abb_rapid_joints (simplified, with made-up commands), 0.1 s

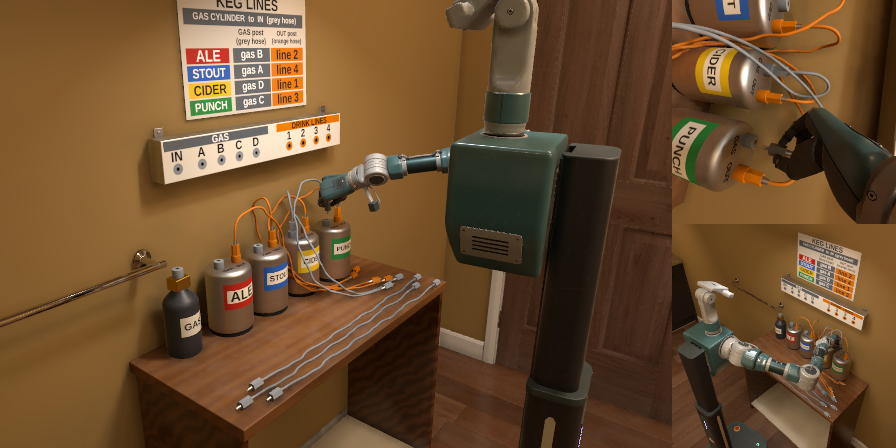R joints 60 71 -71 92 39 -28 -15, 652 -422 252, 55 -55 -63, 71 71 0, 5, tips 15 32 124, 17 60 125, 7 45 63, -10 43 56, -22 42 51. Torso joints 785. Base. Camera -152 961 727, 46 -83 -32, -87 -49 1
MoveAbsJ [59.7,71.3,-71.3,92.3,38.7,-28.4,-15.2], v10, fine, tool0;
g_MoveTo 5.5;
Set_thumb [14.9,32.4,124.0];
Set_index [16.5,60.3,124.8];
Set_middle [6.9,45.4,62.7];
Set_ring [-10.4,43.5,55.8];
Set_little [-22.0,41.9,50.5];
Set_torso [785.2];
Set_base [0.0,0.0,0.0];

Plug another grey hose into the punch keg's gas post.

MoveAbsJ [59.2,71.3,-71.0,92.3,37.8,-28.0,-14.4], v20, fine, tool0;
g_MoveTo 0.0;
Set_thumb [19.4,52.2,117.0];
Set_index [18.7,43.9,118.6];
Set_middle [6.9,45.5,62.7];
Set_ring [-10.6,43.7,55.7];
Set_little [-21.6,41.9,50.5];
